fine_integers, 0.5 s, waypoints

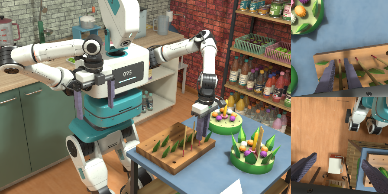R 303 -277 1107, 0 0 -100, 0 100 0, 128. L 511 122 932, 0 0 -100, 7 -100 0, 26. Base. Camera 1262 -897 1752, -66 60 -46, 66 75 3
30333,-27712,110685,-6,-31415,-5,12800,51104,12159,93172,31365,1156,-16,2562,0,0,0

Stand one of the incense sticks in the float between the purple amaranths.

30330,-27715,110689,-6,-31413,-7,12800,51079,12159,93189,31361,1160,-11,0,1,0,-2
